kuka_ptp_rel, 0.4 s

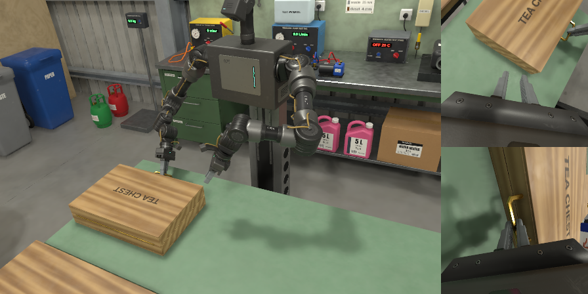R joints 1 41 -23 117 -35 -48 -20, 467 -263 84, 62 24 -75, 75 10 65, 10. L joints 67 32 -69 107 -70 -20 91, 542 91 235, 26 -47 -85, -88 -48 0, 26. Torso joints 883. Base. Camera 1428 886 1102, -66 -53 -52, -58 81 -9

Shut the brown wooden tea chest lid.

R: PTP_REL {A1 -0.07, A2 0.06, A3 0.06, A4 -0.30, A5 0.10, A6 0.45, A7 -0.03}
R: GRIP(25.8)
L: PTP_REL {A1 0.04, A2 -0.06, A3 -0.01, A4 -0.04, A5 -0.04, A6 0.00, A7 0.03}
